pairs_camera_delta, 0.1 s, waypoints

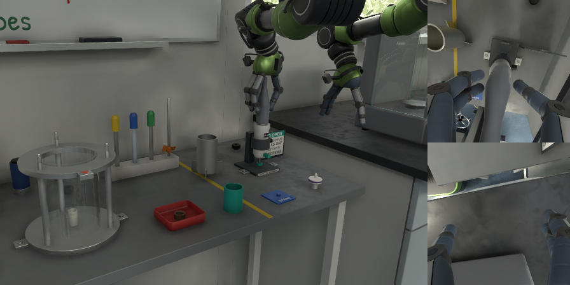R 380 -78 1236, -3 95 30, -49 -28 83, 126, tips 0 -75 146, 12 74 147, -12 74 147. L 135 -100 1148, -9 96 26, 77 -10 64, 43, tips 0 31 145, 12 -29 146, -12 -29 146. Base. Camera 436, 3 -95 -31

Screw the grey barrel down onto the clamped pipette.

R: position x=+0 y=+0 z=+0 rotation rx=+0.1 ry=+0.0 rz=+0.0 | L: position x=+2 y=+0 z=+0 rotation rx=+1.0 ry=-12.1 rz=-4.4 grip=-1 thumb thumb_x=+0 thumb_y=-2 thumb_z=+0 index index_x=+0 index_y=+0 index_z=+0 middle middle_x=+0 middle_y=+2 middle_z=+0 | base forward=+0 left=-1 turn_left=+0.0
